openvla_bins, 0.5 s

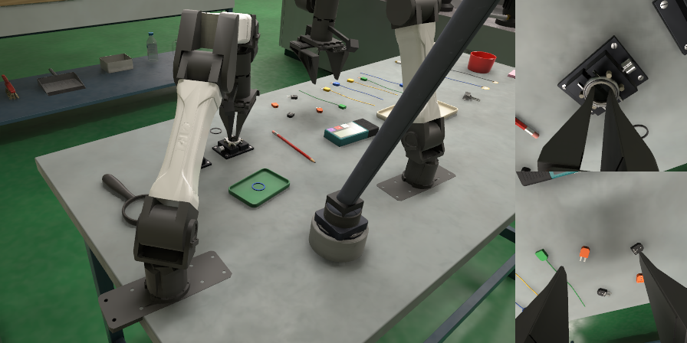R 181 -249 1099, -8 82 57, -84 25 -48, 75. L -58 -85 993, -2 83 56, -97 -15 18, 15. Camera 518, 5 -83 -55

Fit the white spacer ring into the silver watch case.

128 128 128 128 128 128 255 128 130 129 127 127 128 25
